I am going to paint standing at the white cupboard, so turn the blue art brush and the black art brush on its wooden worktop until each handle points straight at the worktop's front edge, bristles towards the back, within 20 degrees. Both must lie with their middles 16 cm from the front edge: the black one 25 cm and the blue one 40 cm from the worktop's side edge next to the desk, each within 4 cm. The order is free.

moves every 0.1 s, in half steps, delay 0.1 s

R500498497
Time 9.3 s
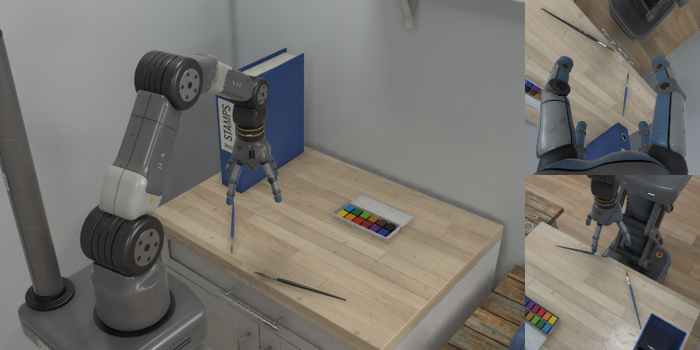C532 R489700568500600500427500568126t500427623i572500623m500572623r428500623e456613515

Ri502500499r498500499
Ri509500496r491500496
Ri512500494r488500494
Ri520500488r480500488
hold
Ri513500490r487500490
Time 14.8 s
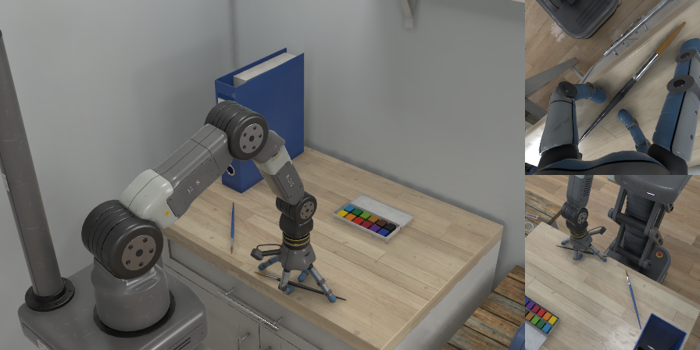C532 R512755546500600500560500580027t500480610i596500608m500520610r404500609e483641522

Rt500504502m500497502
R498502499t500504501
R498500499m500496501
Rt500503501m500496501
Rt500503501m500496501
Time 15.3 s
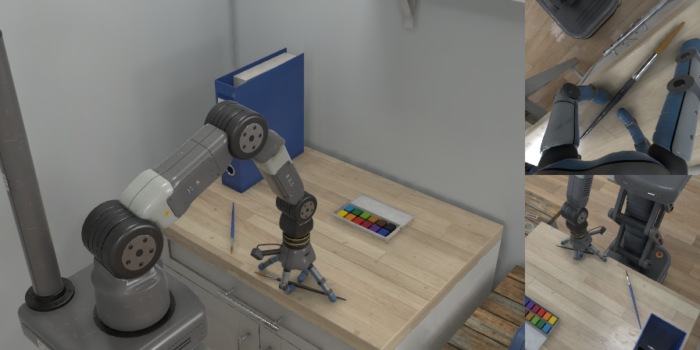C532 R512755546500600500559500580020t500483611i596500608m500517611r404500608e483641522

Rt500503501m500496501
Rt500504500m500496500
Rt500504500m500495500
Rt500504500
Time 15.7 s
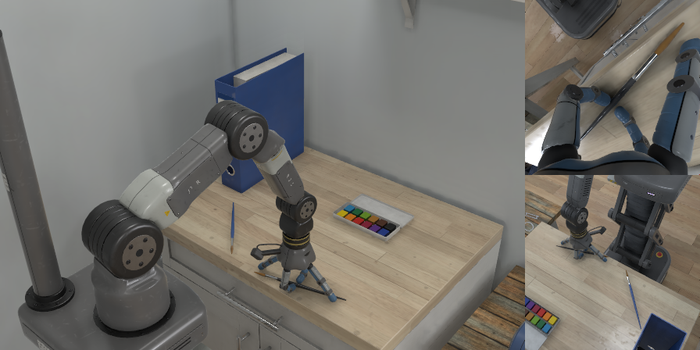C532 R512755546500600500559500580013t500487611i596500608m500514611r403500608e483641522

R500500497t500504501m500496501
Rt500500501m500500501
Rt500500499i499500501m500498498r502500502
R500500497t500501498i495500504m500496497r505500504
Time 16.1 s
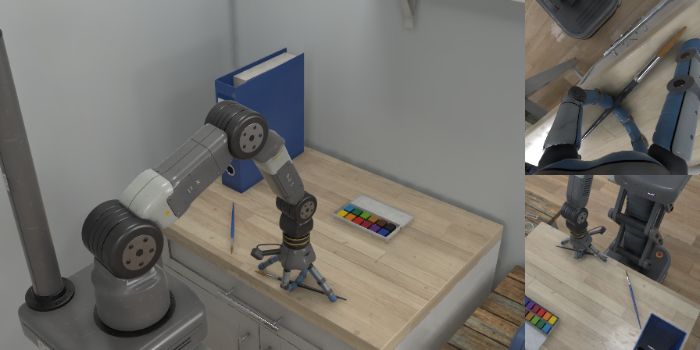C532 R512755546499600500559500580005t500491611i596500608m500510611r403500608e483640522

R500494497
R500484497t500502499i495500504m500496498r505500504
R498476499i495500504r505500504
R497468497i495500504r505500504
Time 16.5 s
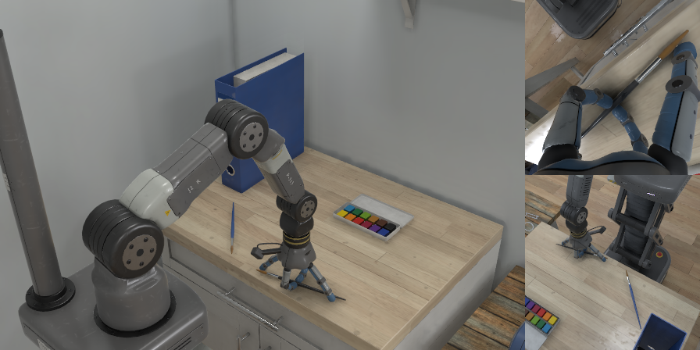C532 R512754546499600500559500580005t500491610i592500612m500509610r408500612e483639521

R500460497t500503499i494500504r506500504
R500458497i494500504r506500504
R500472497i495500503r506500504
Ri495500503m500496498r506500503
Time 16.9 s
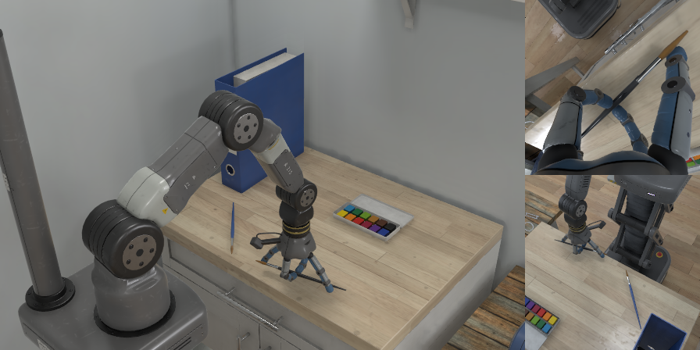C532 R512746546500600500559500580004t500491610i586500616m500509610r414500616e481634519

Ri496500502r505500503
Ri496500502
R500496500500502500500
R503490503500510500500i499500500m500497499r499500500
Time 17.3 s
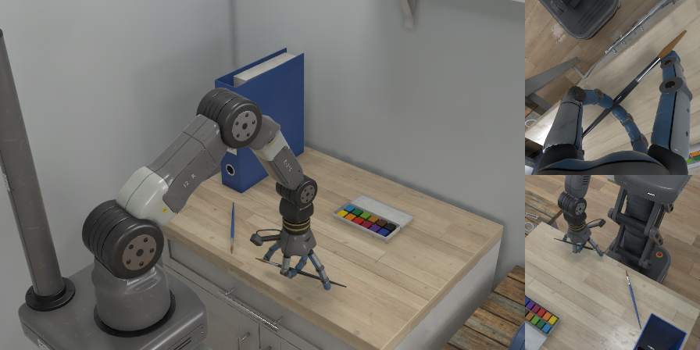C532 R512745546499600500559500580004t500491611i581500619m500509610r419500619e480633519

R509486508500520500500t500502499i502500499r498500499
R514486515500530500500i504500498m500498499r496500498
R520490520500538500500t500501499i505500497r496500497
R524494524500546500500i505500497r496500497
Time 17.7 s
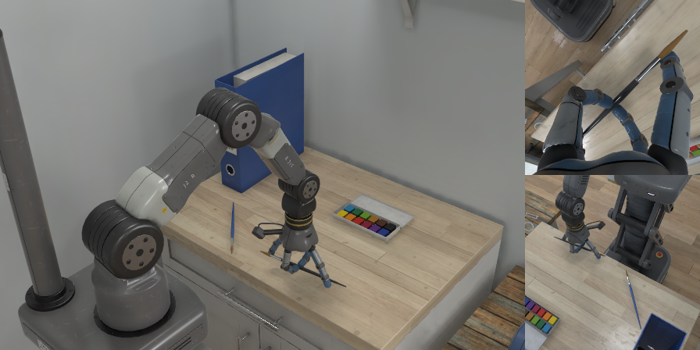C532 R514743548499600500570500571004t500491611i581500619m500509611r418500619e480633519

R525498527500552500500r496500497
R525498527500556500500i504500498
R525498527500556500500i503500498m500498499r497500498
R524498524500556500500
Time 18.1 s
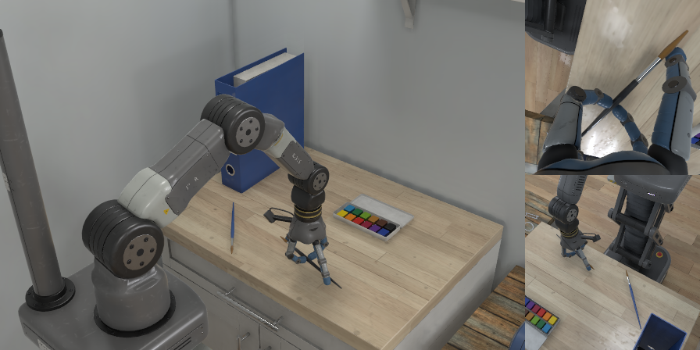C532 R519743554499600500592501540005t500491611i586500616m500509611r414500616e482638521

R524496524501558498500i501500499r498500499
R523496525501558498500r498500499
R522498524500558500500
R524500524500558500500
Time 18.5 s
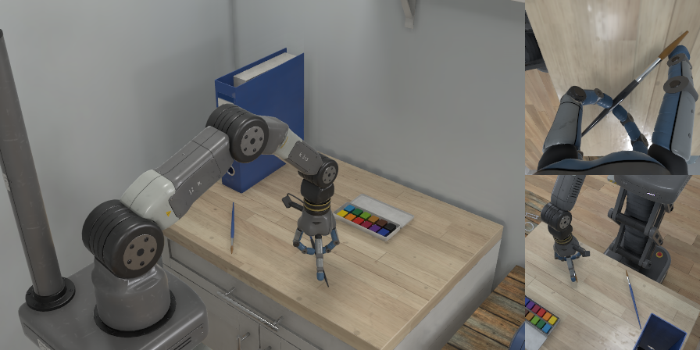C532 R524743560500600500600500497005t500491611i588500615m500509611r411500614e483644523

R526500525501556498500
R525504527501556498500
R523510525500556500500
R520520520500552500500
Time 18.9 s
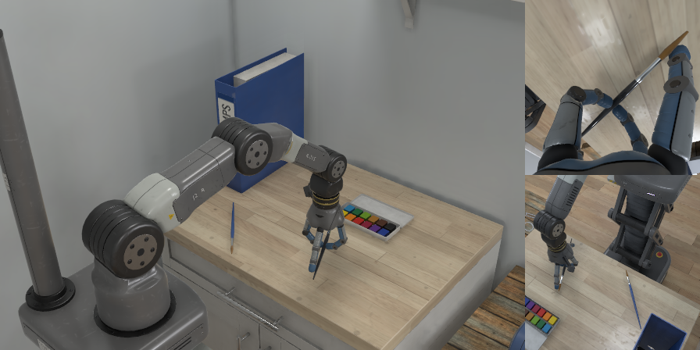C532 R529743565500600500592500460005t500491611i589500614m500509611r411500614e485653526

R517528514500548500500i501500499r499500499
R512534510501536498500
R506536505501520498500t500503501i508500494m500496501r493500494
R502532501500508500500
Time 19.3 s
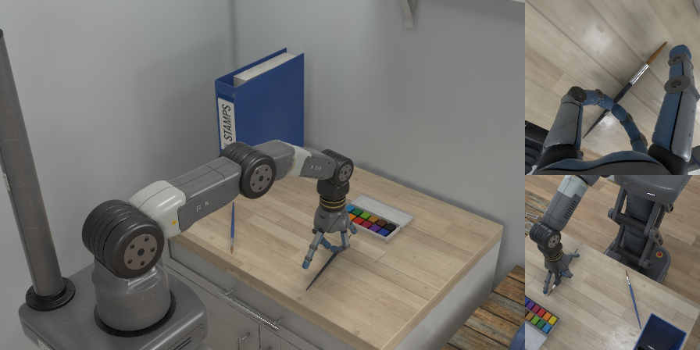C532 R533748569499600500571500429002t500492610i589500614m500507610r410500614e486667527

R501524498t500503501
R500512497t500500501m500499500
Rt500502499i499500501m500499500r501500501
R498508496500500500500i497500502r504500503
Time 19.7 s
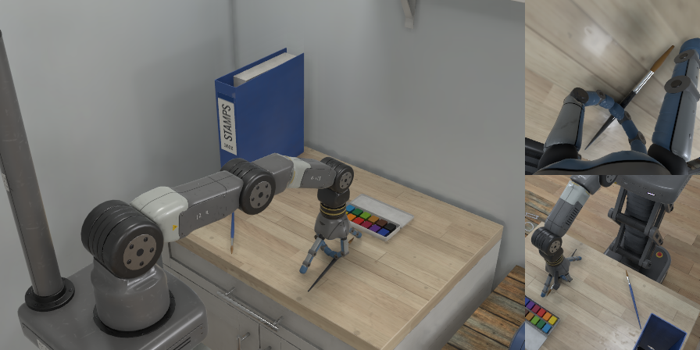C532 R534754570500600500566500425000t500493612i597500608m500503610r404500609e486674527

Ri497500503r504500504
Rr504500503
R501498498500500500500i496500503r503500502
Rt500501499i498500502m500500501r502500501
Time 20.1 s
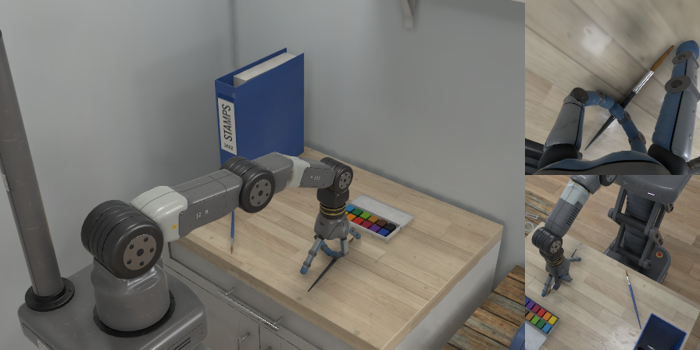C532 R534754570501600500566499425000t500493611i594500610m500503609r407500612e486673527

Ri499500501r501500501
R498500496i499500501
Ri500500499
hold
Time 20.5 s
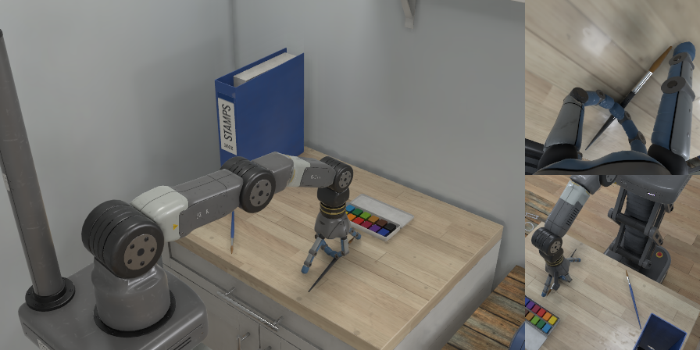C532 R534754570501600499566499425000t500493611i592500612m500503610r409500613e486673527

R498494496t500501499m500501500
R498482496t500496500m500506501r498500498
R501470490502496501500t500490500i503500498m500512501r495500496
R501466477502490501500t500489500m500513501r494500495
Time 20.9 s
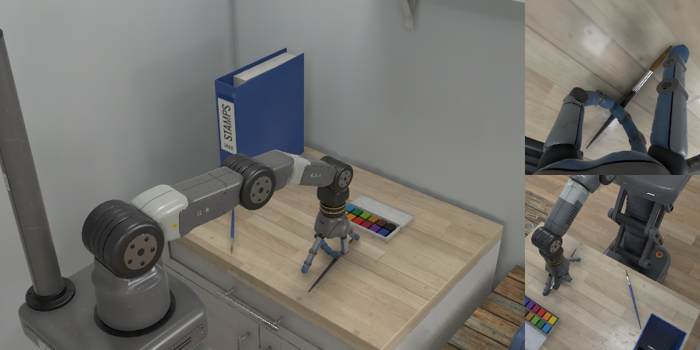C532 R534753570501600499566499425000t500493611i589500614m500504610r410500614e486671527

R499468467502488501500i504500497
R499476467500488500500
R498486475500492500500i503500497
R499494486500496500500i503500497
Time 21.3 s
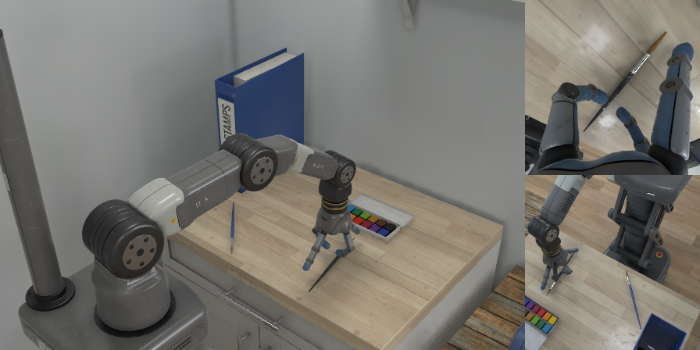C532 R534747565500600500571500430021t500482611i592500612m500517611r405500609e487659525

Ri503500497
Ri502500498
Ri502500498
R500504500t500498500m500503500
R504516501
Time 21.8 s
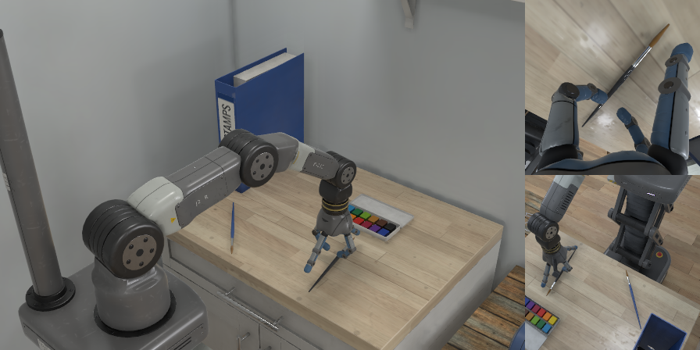C532 R534746563500600500573500431023t500482611i591500613m500518612r405500610e487657524

R504526501
R503534500500502500500i504500497
R501532498
R500524497
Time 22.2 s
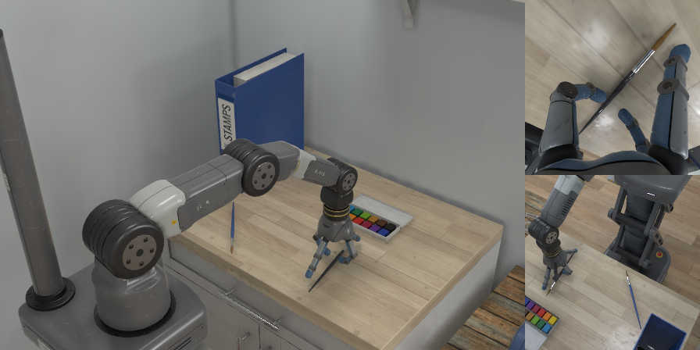C532 R535752564500600500572500431027t500480611i590500614m500521612r405500610e488663525

R500514497i503500497
Ri503500497
R498502499i502500498
Ri503500497
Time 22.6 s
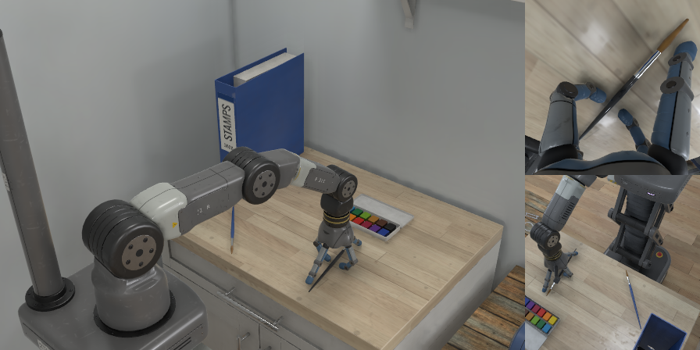C532 R535755564500600500572500431027t500480611i593500611m500520611r405500610e488667525

hold
Rt500504501i504500497m500496501
R498500499
R498498499t500504500m500496500
Rt500504500m500495500
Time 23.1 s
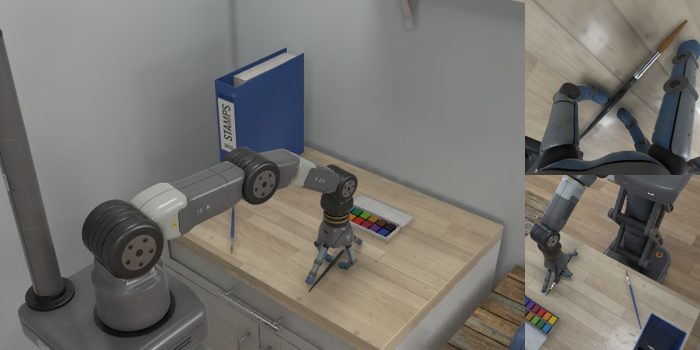C532 R535755564500600500572500431021t500483611i595500609m500518611r405500610e488667525

Rt500504500m500495500
hold
Rt500504500m500495500
Rt500504500m500495500
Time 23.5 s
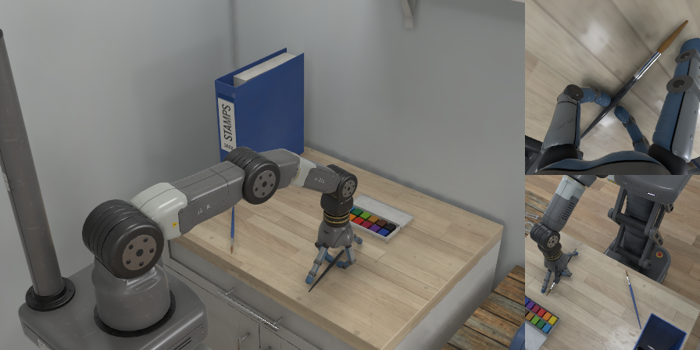C532 R535755564500600500572500431012t500487611i597500608m500513611r405500610e488667525

Rt500504500
Rt500504500m500495500
Rt500500499m500499499
R500498497t500502498i497500503m500496497r501500500
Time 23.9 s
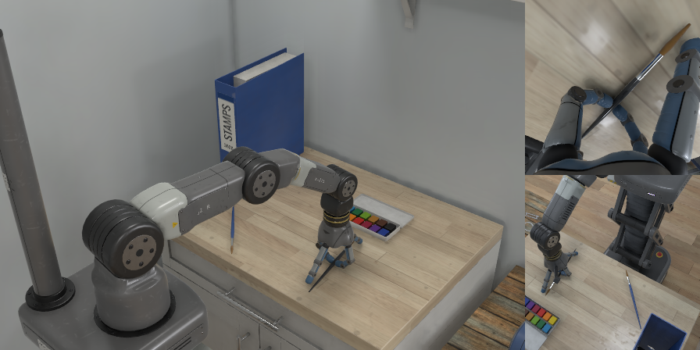C532 R535755564500600500572500431005t500491611i597500608m500509611r405500610e488667525

R500496497t500502497i495500504m500495496r504500503
R500488497t500504498i495500504r505500504
R498480499i495500504r504500503
R498474499i495500504r502500502
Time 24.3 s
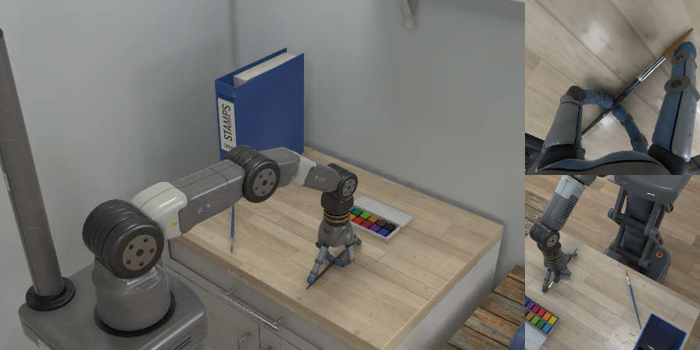C532 R535754564500600500572500431004t500491610i592500612m500508610r411500615e488666525

R497478497i495500504
R500486497i494500504
hold
hold
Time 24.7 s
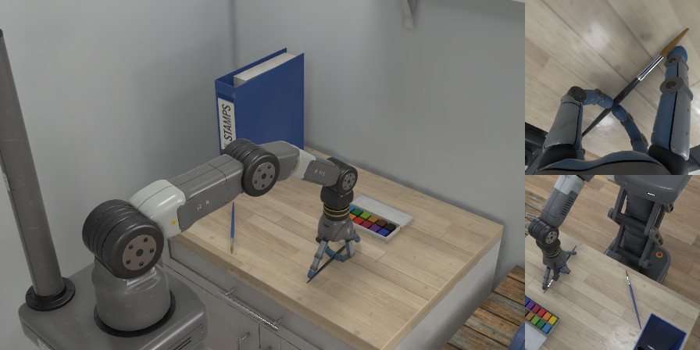C532 R535750564500600500572500431004t500491611i586500616m500509610r413500616e488662525

Ri496500502r501500501
R496498502502502501500t500502498i496500502m500496498
R492498509502506501500t500502499m500497499r500500499
R490500518500508500500t500501499i501500500r498500499
R489508522500510500500i503500499r497500498
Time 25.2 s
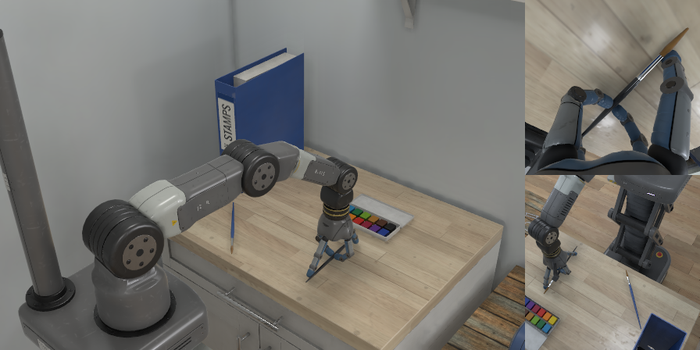C532 R535750565499600501571501429004t500491611i582500619m500509611r413500616e487663525

R490514518500510500500i504500498m500498498r496500497
R493518508i503500498r496500497
R498516499i504500497r496500497
Rm500498499
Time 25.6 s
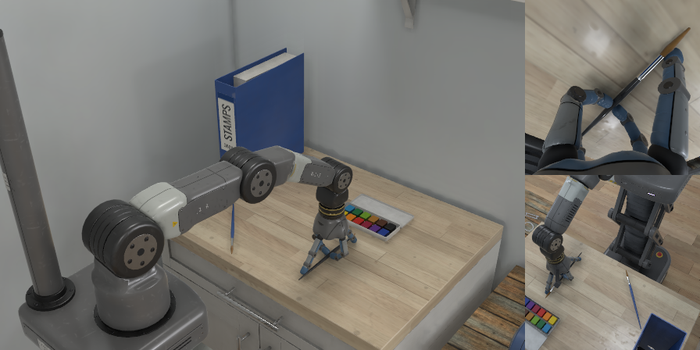C532 R533754569500600500566500425005t500491611i585500617m500509611r412500615e486668527

hold
hold
Rr499500499
Rt500501500m500499499
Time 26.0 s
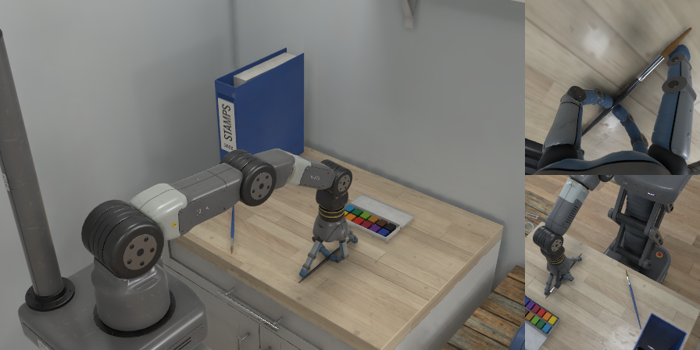C532 R533755569500600501566500425005t500491611i589500614m500509611r409500613e486669527

R497500497t500501500m500499500r501500500
R498502499t500498500m500502500
Rt500496500m500504500
Rt500491500i501500499m500509499r498500499
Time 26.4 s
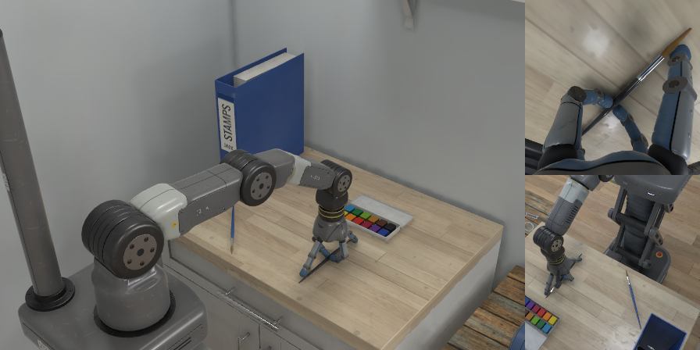C532 R533755569500600501566500425006t500491611i589500614m500510612r410500613e486670527

Ri504500497m500508500r496500496
Ri505500496r495500496
Ri507500494
Ri506500495m500501500r495500496
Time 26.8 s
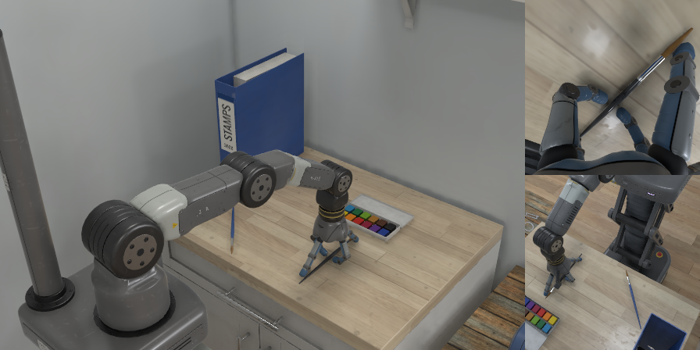C532 R533755569500600500566500425022t500482611i593500612m500517611r408500612e486670527

R498492496i503500497r495500495
R498480496i501500500r498500498
R500464497i499500501
R500450497500494500500r498500498
